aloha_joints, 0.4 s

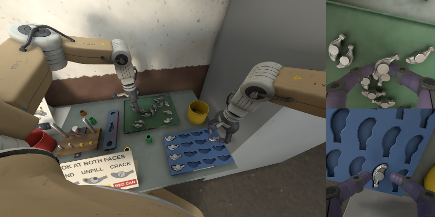R joints 102 0 -111 73 -68 17 113, 436 -62 879, 1 8 -100, 62 78 6, 27, tips 0 -22 146, 0 21 147. L joints 104 42 -116 88 -71 11 6, 430 350 869, 0 -4 -100, 63 77 -3, 18, tips 0 18 146, 0 -16 146. Torso joints 478. Base. Head 25 47. Camera 97 36 1347, 62 28 -73, 42 -91 0
[1.822, 0.740, -2.033, 1.542, -1.233, 0.197, 0.111, 0.14, 0.000, 0.018, 0.146, 0.000, -0.016, 0.146, 1.775, -0.007, -1.942, 1.269, -1.182, 0.291, 1.979, 0.21, 0.000, -0.022, 0.146, 0.000, 0.021, 0.147, 0.478, 0.000, 0.000, 0.000, 0.431, 0.820]

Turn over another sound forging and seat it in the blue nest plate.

[1.823, 0.927, -1.930, 1.662, -1.078, 0.419, -0.209, 0.02, 0.000, 0.008, 0.142, 0.000, -0.002, 0.140, 1.730, 0.356, -1.810, 1.635, -0.898, 0.230, 1.822, 0.21, 0.000, -0.022, 0.146, 0.000, 0.021, 0.147, 0.478, 0.000, 0.000, 0.000, 0.428, 0.819]
